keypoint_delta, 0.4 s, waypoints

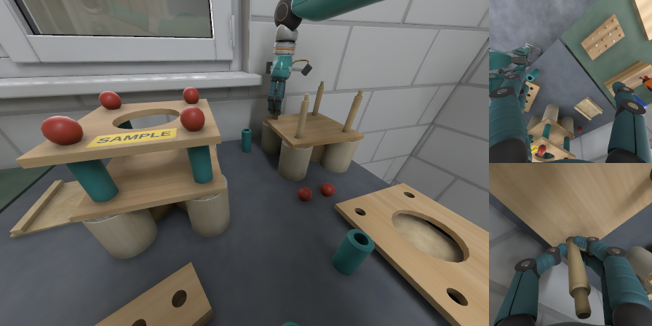R 105 157 541, -3 100 -4, -39 -5 -92, 6, tips 0 -11 144, 12 12 145, -12 11 145. L -461 11 -81, 0 100 0, -89 0 45, 126, tips 0 75 146, 12 -74 147, -12 -74 147. Base. Head -43 34. Camera 305, 0 57 83, 100 0 0

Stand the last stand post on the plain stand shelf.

R500497500509500522490498477t500487501i500513501m500513501 L500500500t500500500i500501500m500500500 B500500500 E501500
